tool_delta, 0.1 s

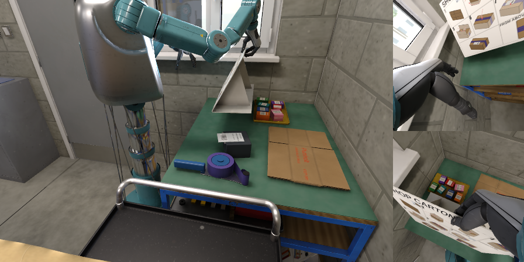R 238 196 1147, -41 73 56, 78 60 -21, 0, tips 15 38 124, 21 49 125, 3 52 125. L -75 304 1342, 0 100 0, -92 0 -39, 96, tips 15 12 123, 21 -106 124, 4 -106 125. Base. Camera 1409, -1 49 87, 100 3 0

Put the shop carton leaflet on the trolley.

R462499485498507504500t508536480i497477488m502491495 L501501500 B500500500
